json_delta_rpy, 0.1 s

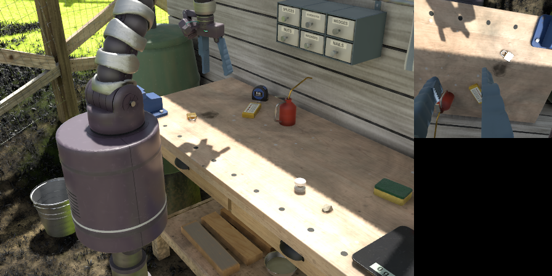R 524 276 1127, -1 0 -100, -30 95 0, 93. Camera -394 -1143 1711, 48 75 -46, 83 -55 -4

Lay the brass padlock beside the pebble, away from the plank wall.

{"arm": {"position": {"x": -2.2, "y": 11.6, "z": -13.1}, "rotation": {"roll": 0.3, "pitch": 0.4, "yaw": 3.7}, "grip": 0.75}}
